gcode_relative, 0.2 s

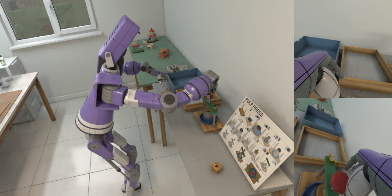R 653 -107 214, -1 1 -100, 51 86 0, 49, tips 15 6 124, 14 97 124, 6 44 74, -10 41 66. L 454 284 142, 22 -60 -77, -94 -34 0, 27, tips 15 -18 124, 15 -76 126, 6 -43 74, -10 -40 66. Base. Camera 158 -1215 998, 7 84 -54, 98 -16 -12

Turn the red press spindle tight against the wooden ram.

T1 G91 G1 X0.3 Y2.2 Z-0.6 A0.0 B0.0 C0.0 S44.9
T1 M100 (index) 0.4 -2.8 0.7
M100 (base) -0.4 0.0 0.0
